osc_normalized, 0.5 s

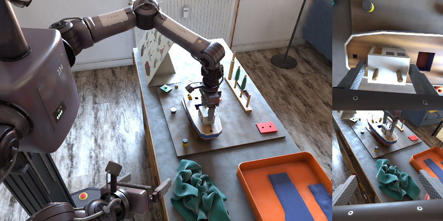R 407 -178 321, 34 79 -52, 94 -21 28, 110. L 578 284 145, 0 0 -100, -31 95 0, 76. Base. Camera 505 -553 945, -8 71 -69, 99 11 -1

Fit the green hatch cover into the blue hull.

[-0.001, -0.002, 0.000, 0.000, 0.000, 0.000, -1.00, -0.064, 0.068, 0.343, 0.002, 0.001, -0.163, 0.34, 0.000, 0.000, 0.000]
